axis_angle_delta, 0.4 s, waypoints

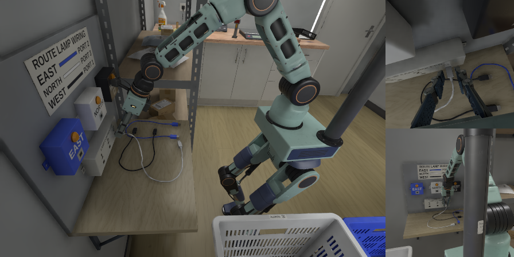R 693 -18 951, 46 -4 -89, -10 -99 -1, 30. Base. Camera 548 580 1426, -17 -76 -62, -98 16 7

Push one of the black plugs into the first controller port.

position: -1.0 -0.2 1.8; rotation: 0.12 0.13 -0.99 2.9
base: 0.0 0.0 0.0
